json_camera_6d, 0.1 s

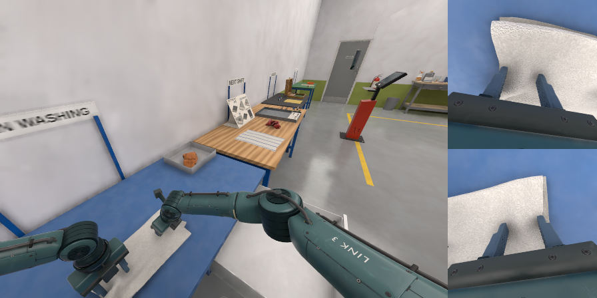R -232 299 583, -41 65 64, 48 -44 76, 53. L -321 385 440, 1 87 50, 48 -44 76, 52. Base. Head 0 30. Camera 1375, 0 -87 -50
{"right": {"position": [-0.232, 0.299, 0.583], "rotation": [-0.774, -0.619, 0.130, 0.480, -0.441, 0.758], "gripper": 0.053}, "left": {"position": [-0.321, 0.385, 0.440], "rotation": [-0.877, -0.234, 0.420, 0.481, -0.443, 0.757], "gripper": 0.052}, "base": [0.000, 0.000, 0.000], "head": [0.000, 0.525]}

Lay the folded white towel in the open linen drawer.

{"right": {"position": [-0.233, 0.304, 0.585], "rotation": [-0.775, -0.619, 0.131, 0.481, -0.442, 0.758], "gripper": 0.049}, "left": {"position": [-0.321, 0.386, 0.443], "rotation": [-0.877, -0.233, 0.421, 0.481, -0.439, 0.759], "gripper": 0.051}, "base": [0.000, 0.000, 0.000], "head": [-0.001, 0.528]}
